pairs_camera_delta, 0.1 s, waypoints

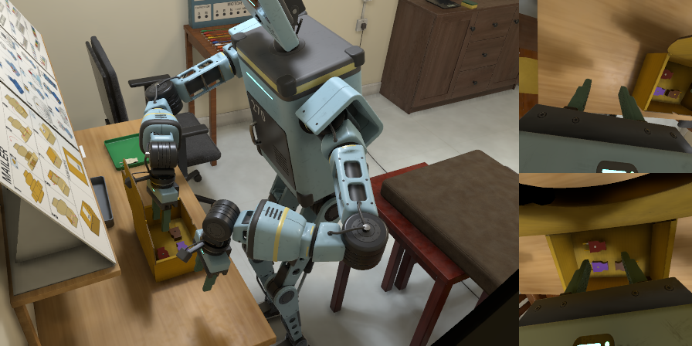R -280 137 1377, -12 89 45, -54 -44 72, 55. L -140 257 1204, -27 74 62, -43 -67 61, 50. Base. Camera 1883, 5 -79 -61

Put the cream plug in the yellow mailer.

R: position x=-28 y=-73 z=+84 rotation rx=+2.9 ry=-20.1 rz=-10.6 | L: position x=-1 y=+0 z=+0 | base forward=+1 left=+0 turn_left=+0.0
